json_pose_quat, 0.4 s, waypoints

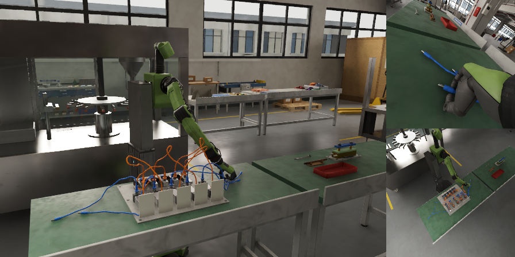R 213 -612 849, 9 12 -99, 76 -64 -1, 9, tips 18 30 107, 18 64 108, 6 44 74, -10 40 66. Base. Camera -915 -2030 1629, 51 83 -24, 85 -52 1
{"arm": {"position": [0.213, -0.612, 0.849], "rotation": [0.036, -0.904, -0.420, -0.068], "gripper": 0.009, "thumb": [0.018, 0.030, 0.107], "index": [0.018, 0.064, 0.108], "middle": [0.006, 0.044, 0.074], "ring": [-0.010, 0.040, 0.066]}, "base": [0.000, 0.000, 0.000]}

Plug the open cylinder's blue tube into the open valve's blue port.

{"arm": {"position": [0.215, -0.614, 0.848], "rotation": [0.030, -0.904, -0.420, -0.070], "gripper": 0.002, "thumb": [0.018, 0.035, 0.107], "index": [0.019, 0.058, 0.108], "middle": [0.006, 0.044, 0.075], "ring": [-0.010, 0.040, 0.065]}}
